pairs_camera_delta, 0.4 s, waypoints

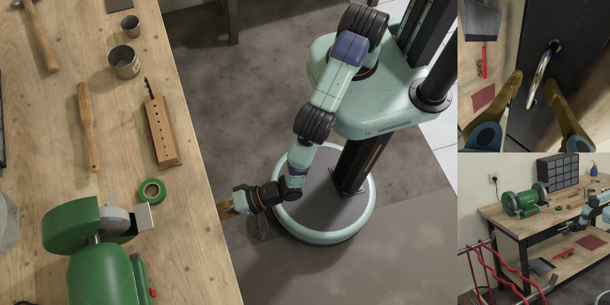R -50 163 1111, -87 36 33, -44 -29 -85, 41. Camera 1117, -5 -43 -90

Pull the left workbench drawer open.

position x=+0 y=+0 z=+0 grip=-40
